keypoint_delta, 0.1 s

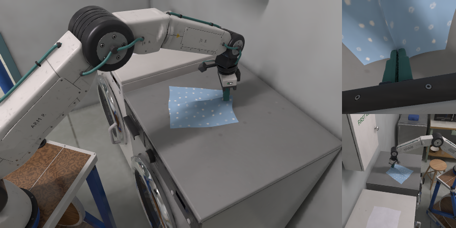R 207 623 753, 12 99 1, -3 0 100, 2. Camera 667, 0 69 73, 100 0 0

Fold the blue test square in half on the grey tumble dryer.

R471460491535493506535493497
